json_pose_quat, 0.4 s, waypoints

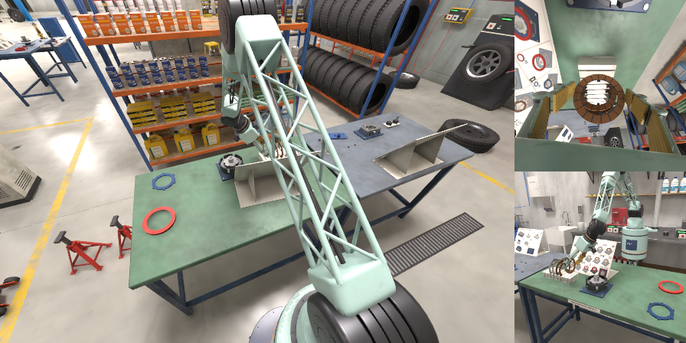R 910 -216 989, 11 -58 -80, 99 -4 17, 125. Base. Camera 55 179 1712, 66 -27 -71, -38 -93 0
{"arm": {"position": [0.910, -0.216, 0.989], "rotation": [0.267, 0.703, 0.638, -0.164], "gripper": 0.125}, "base": [0.000, 0.000, 0.000]}

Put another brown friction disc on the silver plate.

{"arm": {"position": [0.914, -0.181, 1.003], "rotation": [0.077, 0.747, 0.660, 0.006], "gripper": 0.119}}
